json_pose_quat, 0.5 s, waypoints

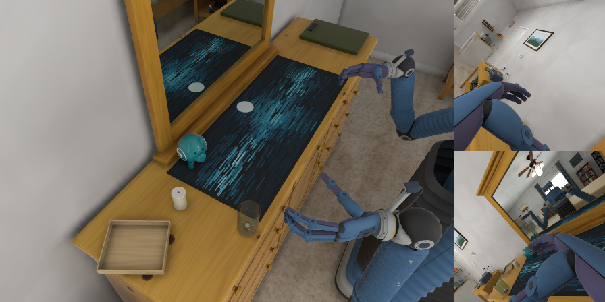R 528 -34 281, 2 100 -6, 100 -1 4, 116, tips 15 -27 139, 23 111 142, 6 111 142, -11 111 137. L 498 605 399, 98 -19 1, -19 -98 -3, 116, tips 15 27 139, 23 -111 142, 6 -111 142, -11 -111 137. Camera 442 1054 999, 34 -57 -74, -85 -52 1
{"right": {"position": [0.528, -0.034, 0.281], "rotation": [0.472, -0.509, -0.520, -0.497], "gripper": 0.116, "thumb": [0.015, -0.027, 0.139], "index": [0.023, 0.111, 0.142], "middle": [0.006, 0.111, 0.142], "ring": [-0.011, 0.111, 0.137]}, "left": {"position": [0.498, 0.605, 0.399], "rotation": [0.056, 0.699, -0.078, 0.709], "gripper": 0.116, "thumb": [0.015, 0.027, 0.139], "index": [0.023, -0.111, 0.142], "middle": [0.006, -0.111, 0.142], "ring": [-0.011, -0.111, 0.137]}}

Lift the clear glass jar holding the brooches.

{"right": {"position": [0.528, -0.034, 0.322], "rotation": [0.472, -0.511, -0.520, -0.496]}, "left": {"position": [0.499, 0.605, 0.441], "rotation": [0.056, 0.701, -0.078, 0.707]}}
